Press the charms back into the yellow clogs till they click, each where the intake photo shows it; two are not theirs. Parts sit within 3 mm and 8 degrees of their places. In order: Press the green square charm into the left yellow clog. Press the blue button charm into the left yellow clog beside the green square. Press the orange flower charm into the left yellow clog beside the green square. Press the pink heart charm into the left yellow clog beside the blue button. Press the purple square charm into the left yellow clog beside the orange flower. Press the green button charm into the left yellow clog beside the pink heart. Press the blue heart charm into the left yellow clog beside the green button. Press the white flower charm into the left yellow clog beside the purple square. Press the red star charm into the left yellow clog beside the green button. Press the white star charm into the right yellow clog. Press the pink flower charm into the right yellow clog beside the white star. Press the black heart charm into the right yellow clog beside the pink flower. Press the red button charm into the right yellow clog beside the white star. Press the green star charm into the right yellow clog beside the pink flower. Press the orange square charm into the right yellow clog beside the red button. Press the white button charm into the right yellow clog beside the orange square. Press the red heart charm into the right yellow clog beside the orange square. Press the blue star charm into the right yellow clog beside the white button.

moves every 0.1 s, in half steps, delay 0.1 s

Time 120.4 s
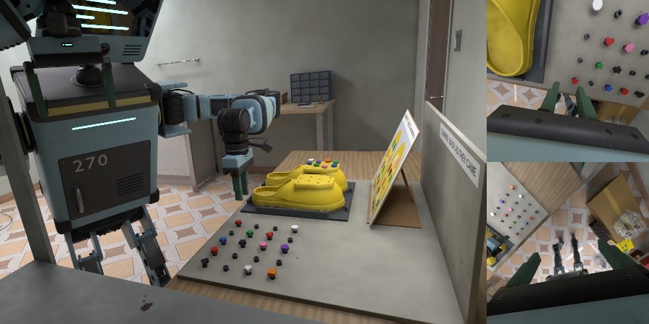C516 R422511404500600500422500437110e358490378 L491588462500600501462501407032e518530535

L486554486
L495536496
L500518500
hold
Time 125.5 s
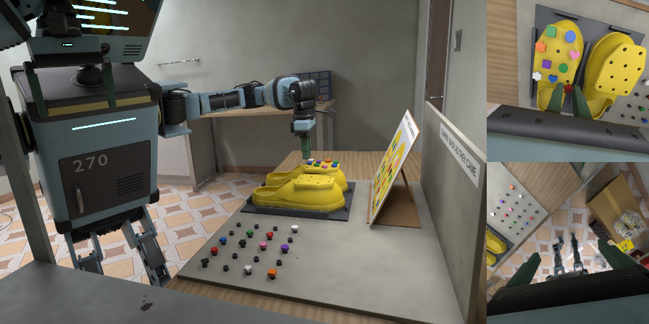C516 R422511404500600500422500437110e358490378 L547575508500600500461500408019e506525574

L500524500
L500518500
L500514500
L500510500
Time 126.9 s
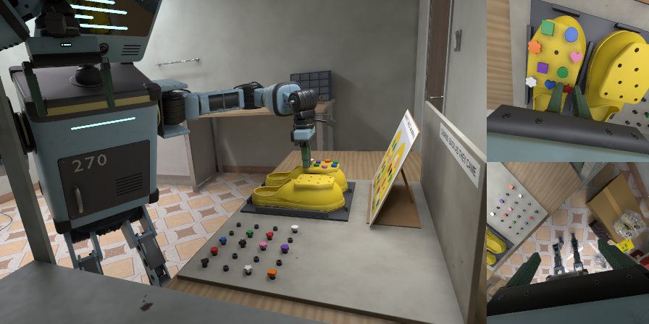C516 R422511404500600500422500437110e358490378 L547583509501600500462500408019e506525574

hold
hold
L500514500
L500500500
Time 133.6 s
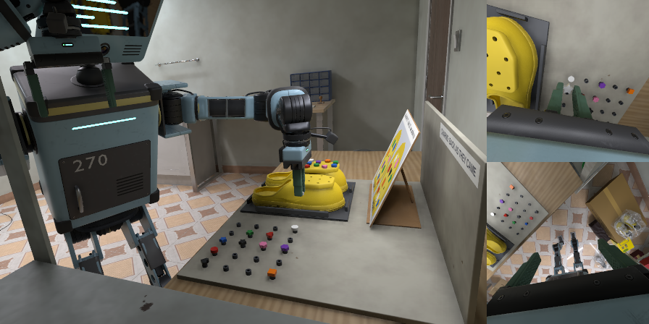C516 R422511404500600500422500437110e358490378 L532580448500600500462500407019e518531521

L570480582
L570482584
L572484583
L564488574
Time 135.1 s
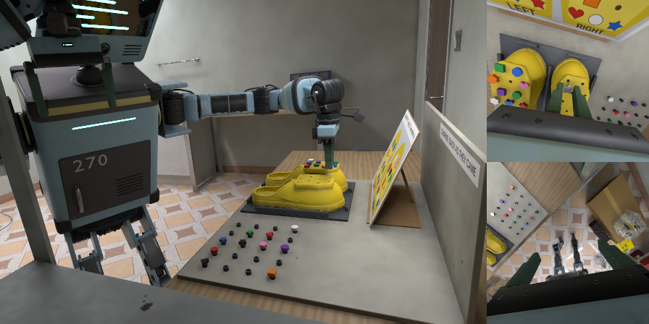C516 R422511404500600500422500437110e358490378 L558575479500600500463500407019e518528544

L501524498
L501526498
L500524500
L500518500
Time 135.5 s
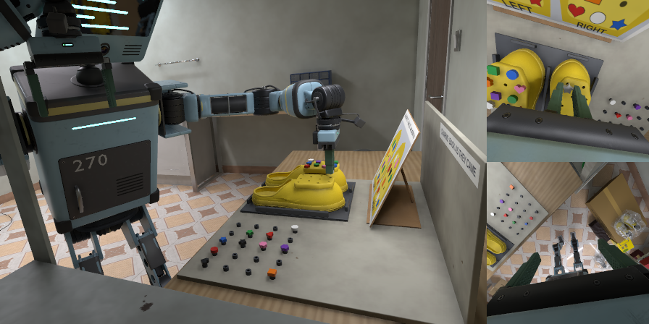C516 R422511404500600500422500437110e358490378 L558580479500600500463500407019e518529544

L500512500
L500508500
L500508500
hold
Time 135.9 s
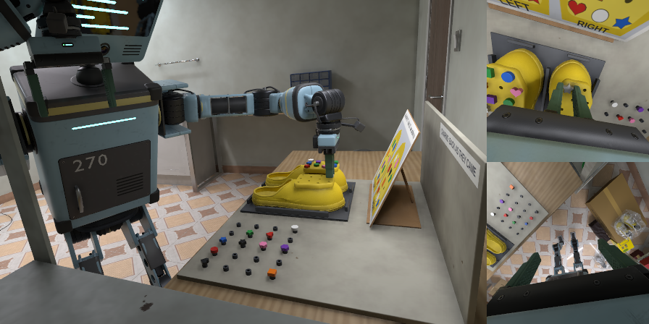C516 R422511404500600500422500437110e358490378 L558582479500600500463500407019e518530544

hold
L500512500
L500520500
L499526502
L496532502
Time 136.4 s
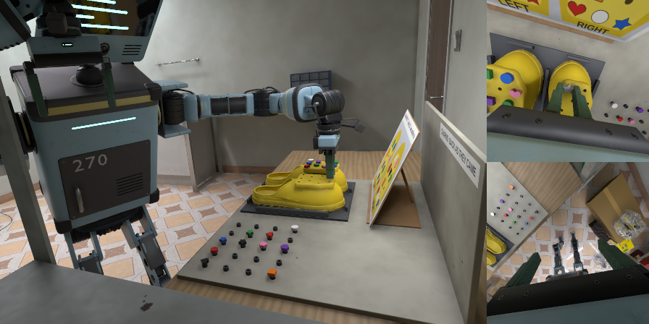C516 R422511404500600500422500437110e358490378 L559582478501600499463500407019e517530544

L495532503
hold
hold
L495514503
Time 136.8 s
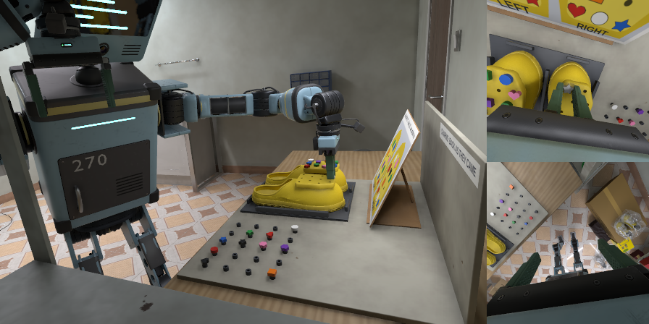C516 R422511404500600500422500437110e358490378 L559583478502600499463500407019e517530544

L495500503
L495498503
L496496502500502503510
L499498502502500501504
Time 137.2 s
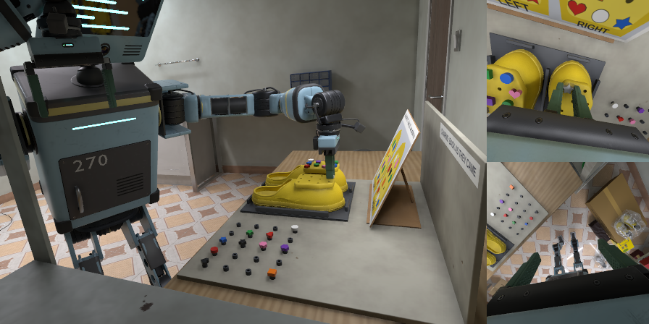C516 R422511404500600500422500437110e358490378 L558582479500600500462500407019e517530544

L500498500
L501500498500500500500
L500498500
L500490500
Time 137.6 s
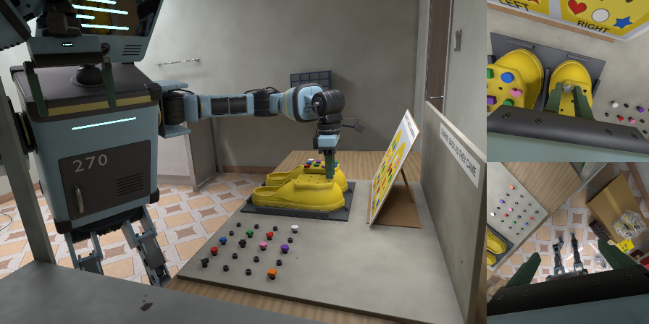C516 R422511404500600500422500437110e358490378 L559582479500600500463500407023e517530544

L497480497
L481476482
L464478465500500500509
L445488447
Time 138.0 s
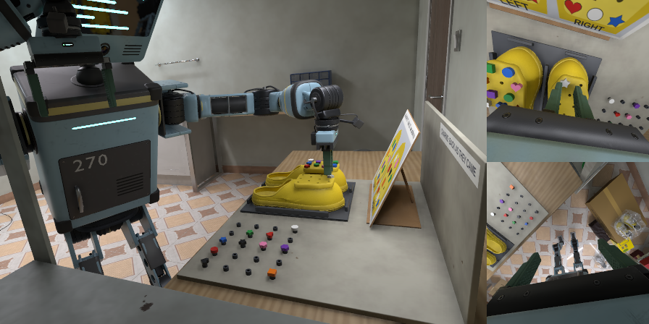C516 R422511404500600500422500437110e358490378 L555578475500600500463500407030e518529542

L432498435e505496465
L427508431
L428510430
L427516429
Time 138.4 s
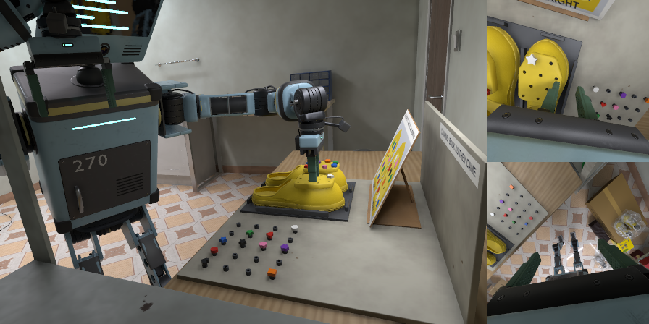C516 R422511404500600500422500437110e358490378 L542578463500600500463500407032e518529537

L427518429
L427520431
L428522433
L428528433499500502500
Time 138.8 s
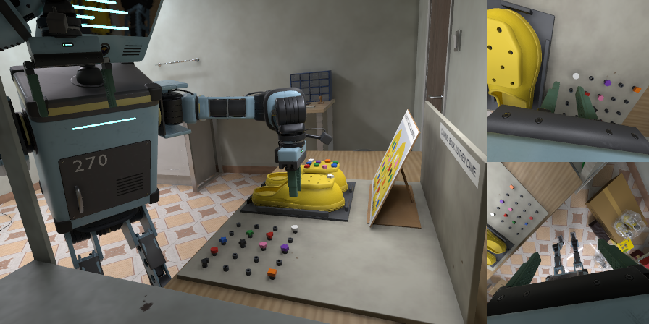C516 R422511404500600500422500437110e358490378 L524582446501600500463501407032e518532522

L430530434
L432536435e487512437
L435540438
L447542448
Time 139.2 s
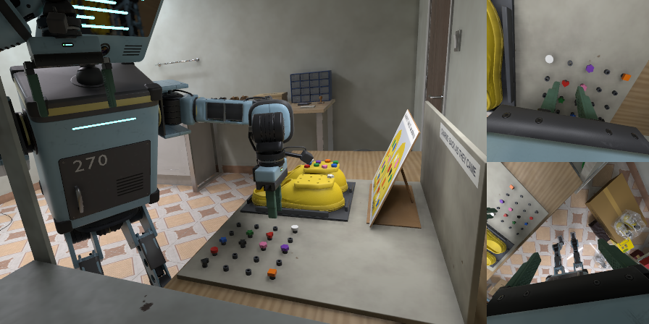C516 R422511404500600500422500437110e358490378 L511589433500600500463500407032e516535512

L459544461
L477538478
L488528490
hold
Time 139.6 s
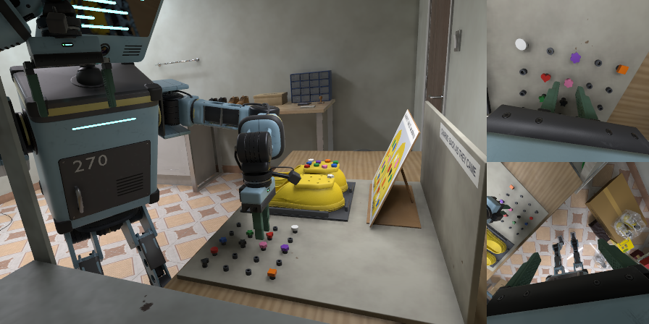C516 R422511404500600500422500437110e358490378 L504597426500600500463500407032e513539502

L500504500
hold
L500500500
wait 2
L500510500
L500522500
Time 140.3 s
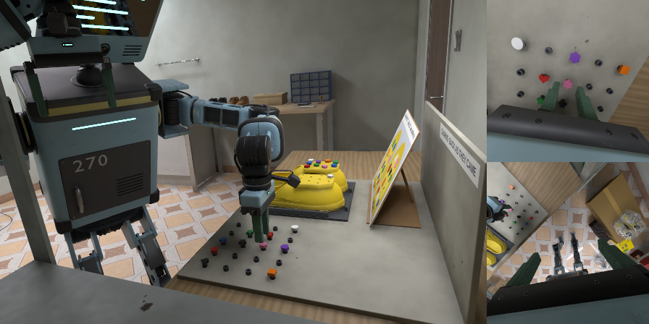C516 R422511404500600500422500437110e358490378 L504598426500600500463500407032e513540502

L500524500
L501518498
L500512500
L500508500
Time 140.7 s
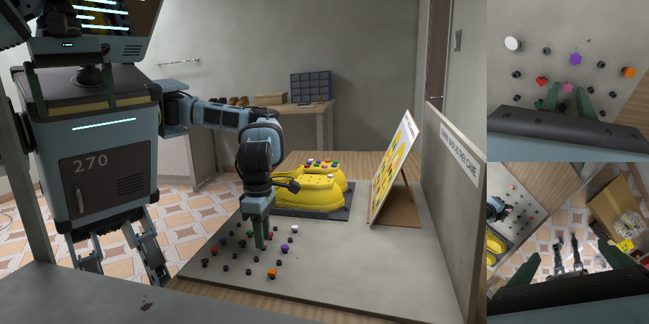C516 R422511404500600500422500437110e358490378 L504603426500600500463500407032e512542502

hold
hold
L500500500500500500468
hold
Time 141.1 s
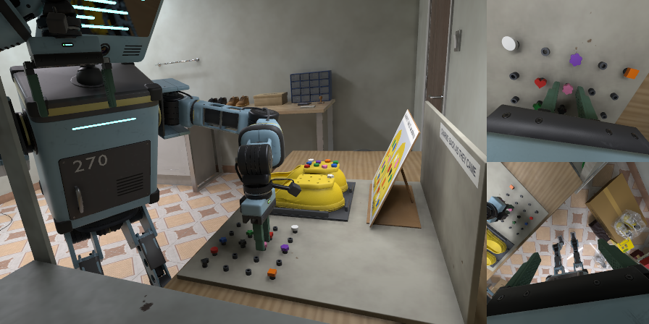C516 R422511404500600500422500437110e358490378 L504604426500600500463500407031e512542502

hold
hold
hold
hold
L500488500
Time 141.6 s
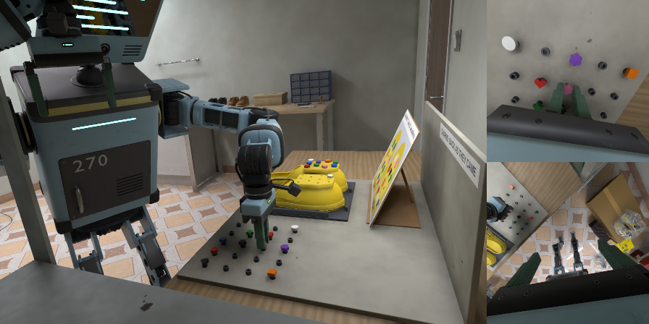C516 R422511404500600500422500437110e358490378 L504604426500600500463500407017e512542502

L503476503
L518462515
L534454531
L551448545
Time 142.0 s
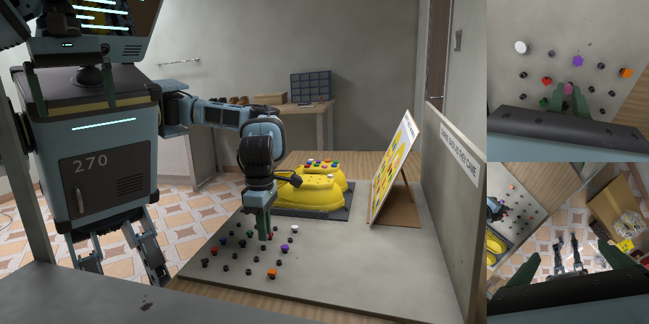C516 R422511404500600500422500437110e358490378 L507596429500600500463500407017e514539506

L563448555
L572452560
L574456561
L574460564
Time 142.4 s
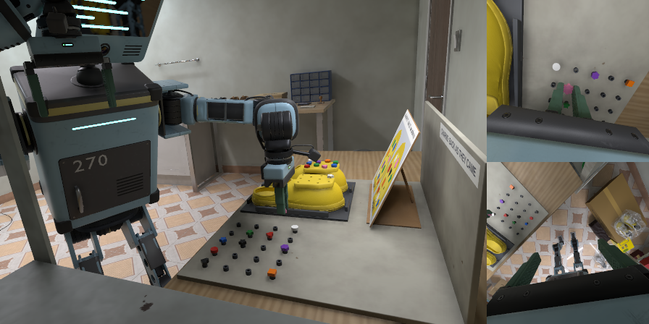C516 R422511404500600500422500437110e358490378 L522586441500600500463500407017e518533518

L574462564
L577464564
L577466564
L576468565
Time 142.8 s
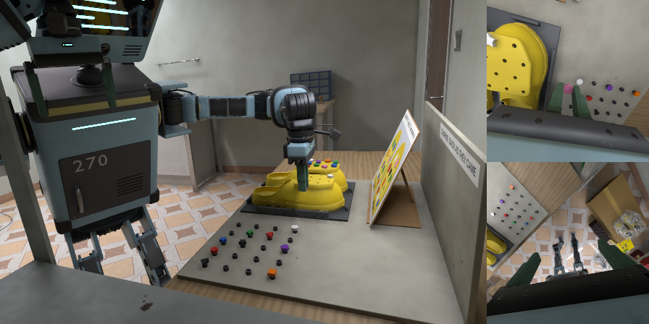C516 R422511404500600500422500437110e358490378 L538578455500600499463499407017e519530530

L576472565
L571482559
L558490549
L540500533e500490513
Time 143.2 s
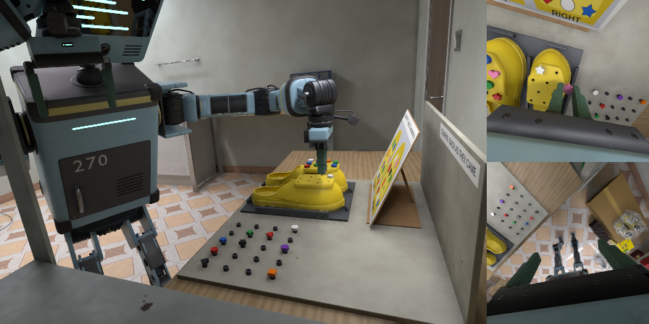C516 R422511404500600500422500437110e358490378 L553573468499600499463499407017e519528536

L523508519
L509508508
hold
hold
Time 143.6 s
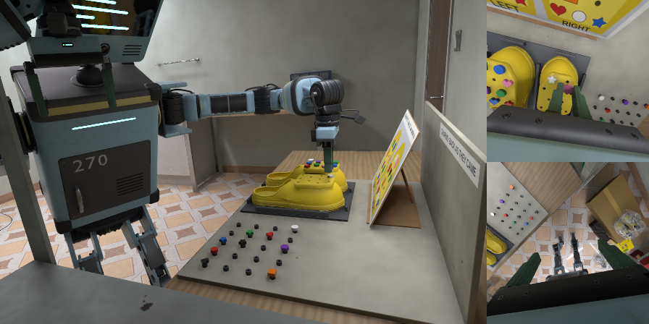C516 R422511404500600500422500437110e358490378 L556575471500600500463500407017e518527538

hold
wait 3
L500512500
L499524502
L499528502
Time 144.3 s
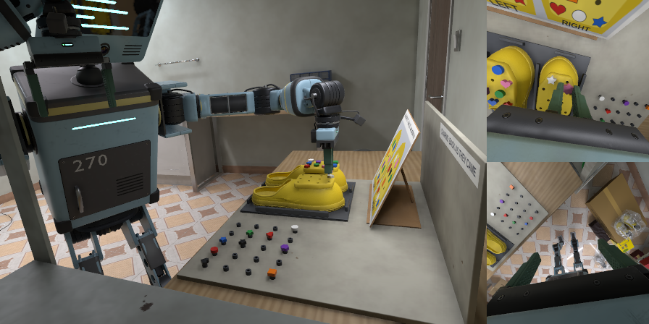C516 R422511404500600500422500437110e358490378 L556577471500600500463500407017e518528538

L500524500
L500518500
L500512500
L500508500
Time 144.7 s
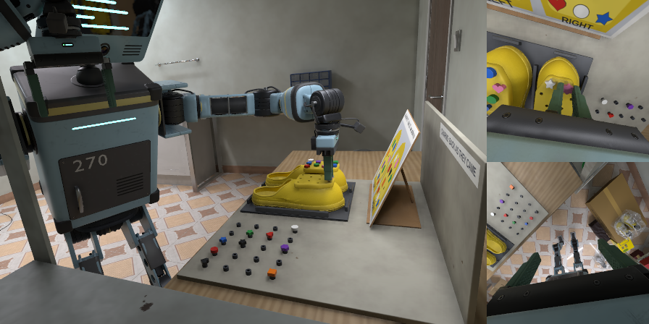C516 R422511404500600500422500437110e358490378 L555581471500600500463500407017e518529538

L500508500
hold
hold
hold
L500510500
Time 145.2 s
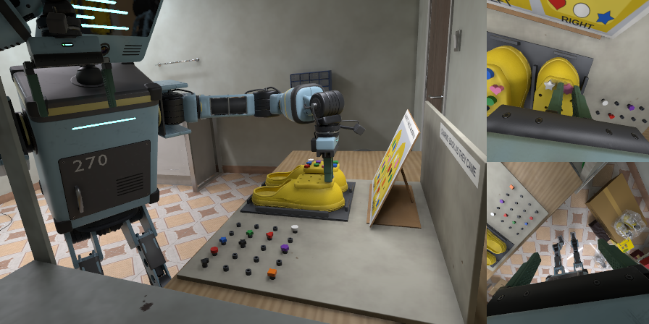C516 R422511404500600500422500437110e358490378 L555582471500600500463500407017e518530538

L500518500
L499526502
L497530503502502501500
L496530502
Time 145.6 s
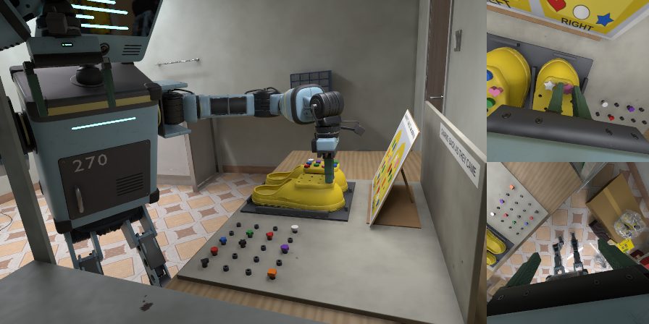C516 R422511404500600500422500437110e358490378 L556583470501600499462499407017e518530538

hold
hold
L496514502
L496500502
L496498502
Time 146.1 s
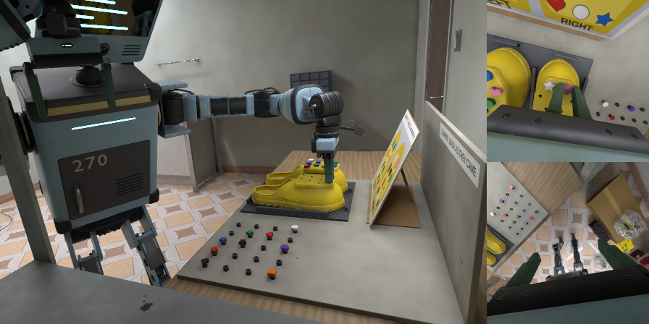C516 R422512404500600500422500437110e358490378 L556582471501600499462500407017e518530538

L497496500502500501510
L499496502500500500504
L500496500500500500500
L500490500
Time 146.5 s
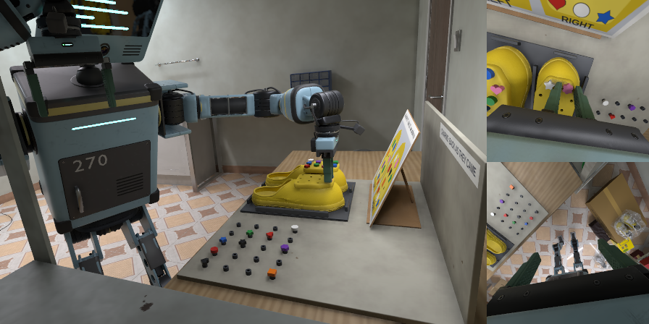C516 R422511404500600500422500437110e358490378 L555582471500600500462500407021e518530538

L497480497
L477478484
L453484469500500500511
L433494455
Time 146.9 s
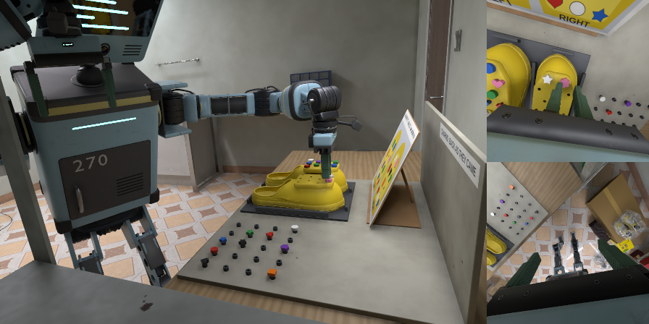C516 R422511404500600500422500437110e358490378 L551578467500600500462500407030e518529537

L421504448
L414512444
L414514444e501504464
L414516444e500502459
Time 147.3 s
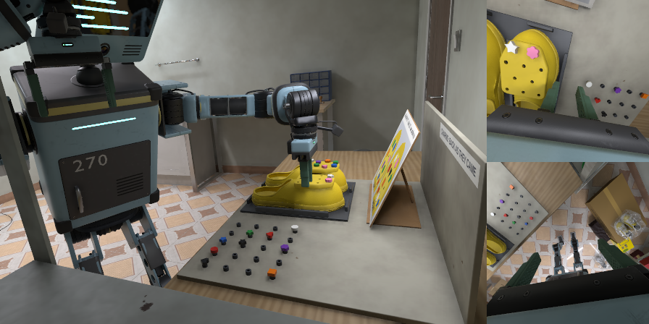C516 R422511404500600500422500437110e358490378 L533580456501600500462500407032e519530531

L414518444
L414520444
L414518444
L414520444
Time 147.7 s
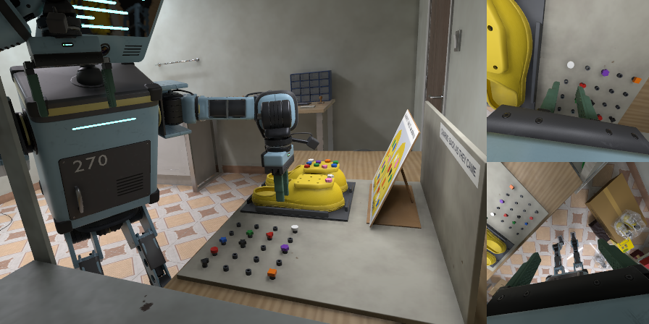C516 R422511404500600500422500437110e358490378 L515583444501600500462501407032e518532520

L415522445499500502500
L415522445
L414522444
L414524444
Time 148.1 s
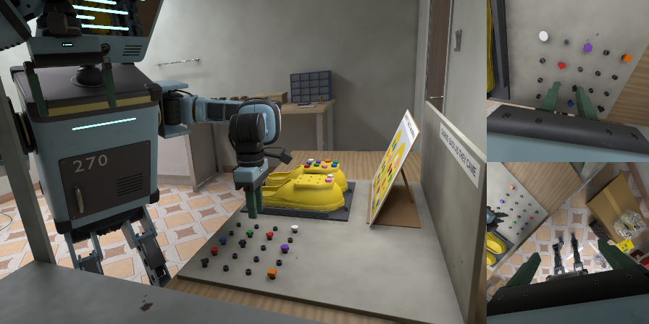C516 R422511404500600500422500437110e358490378 L499587433500600500462500407032e516535510

L415526445
L417526447
L417526447
L427526453500500503500
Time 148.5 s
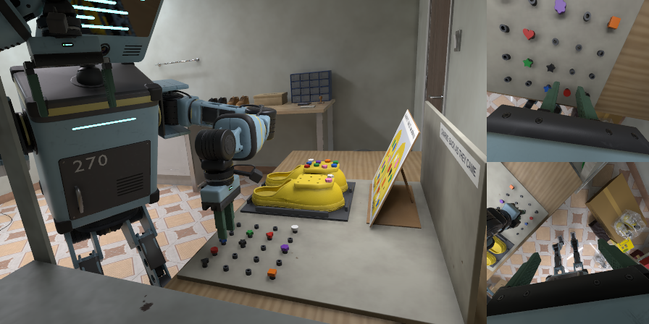C516 R422511404500600500422500437110e358490378 L481593421501600500462500407032e510539494

L441524461
L461520472500500500500
L477516484
L489510494
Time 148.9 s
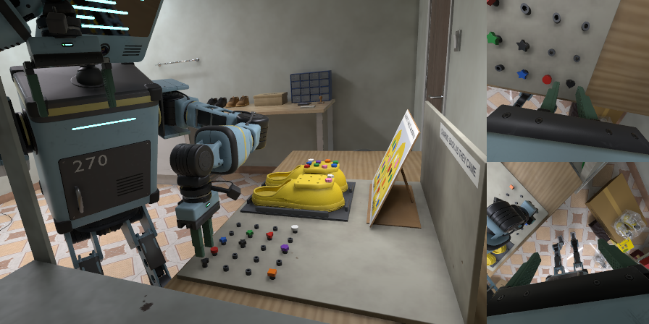C516 R422511404500600500422500437110e358490378 L469598413500600501462501407032e502543483

hold
hold
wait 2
L501510498
L501520498
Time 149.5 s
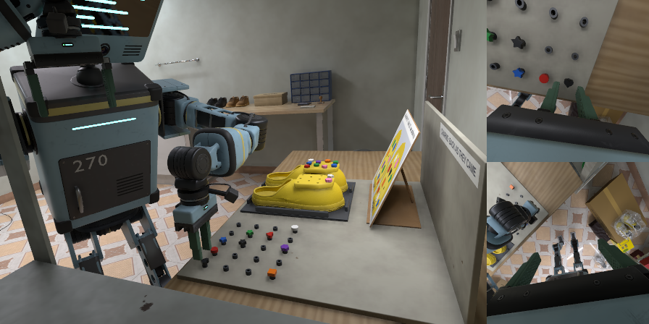C516 R422511404500600500422500437110e358490378 L469599413500600500462500407032e502543482

L500522500
L500516500
L500510500
L500506500
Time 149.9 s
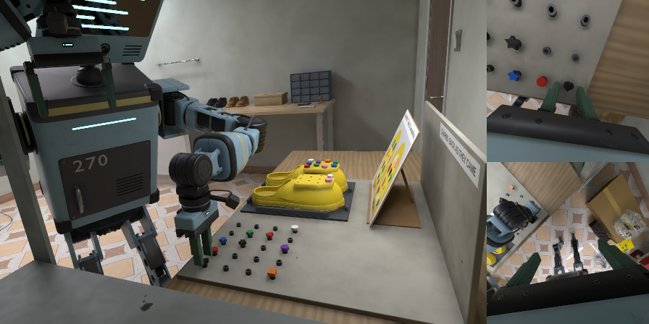C516 R422511404500600500422500437110e358490378 L469603413500600500462500407032e501545483

hold
hold
L500500500500500500468
hold
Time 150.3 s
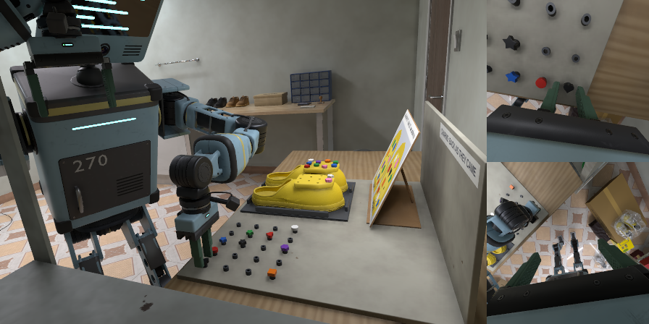C516 R422511404500600500422500437110e358490378 L469603413500600500462500407032e501545483

hold
hold
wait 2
L500490500
L503476503
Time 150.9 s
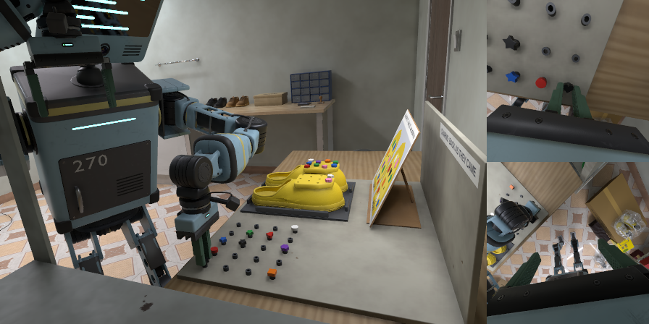C516 R422511404500600500422500437110e358490378 L469603413500600500462500407018e501545483

L520464514
L538458529e529470534
L559456544
L572458554
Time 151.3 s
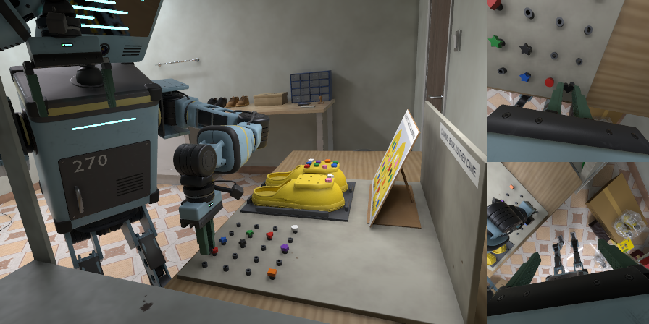C516 R422511404500600500422500437110e358490378 L474595417500600500462500407018e507539489

L577464561
L578468562
L578470562
L579472561
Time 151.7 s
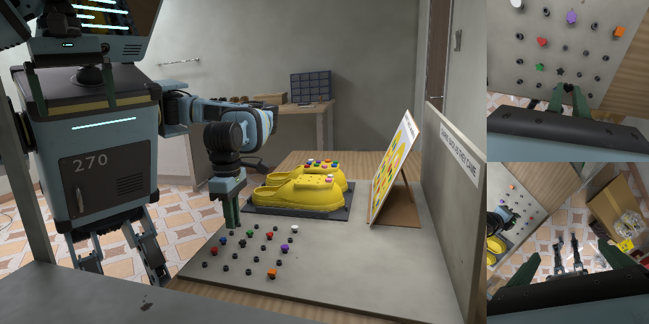C516 R422511404500600500422500437110e358490378 L491588430500600500462500407018e514535506

L579474561
L581476562
L581476562
L581478562
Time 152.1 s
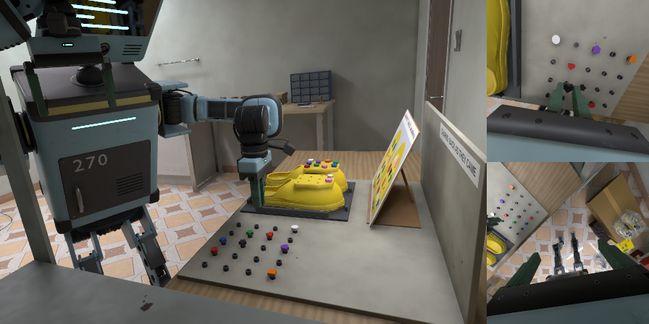C516 R422511404500600500422500437110e358490378 L508582444499600500462500407018e518532522

L581480562500500497500
L583480563
L583482563
L583482563e498482553
